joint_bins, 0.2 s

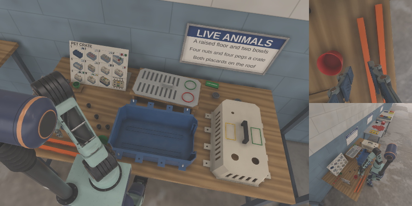R joints -54 19 2 130 7 25 135, 237 332 136, 1 12 -99, -100 -7 -2, 36. Torso joints 314. Base. Camera -221 -220 1192, 58 6 -81, 17 -98 5

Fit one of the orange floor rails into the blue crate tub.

118 132 126 126 130 124 145 66 128 128 128 128
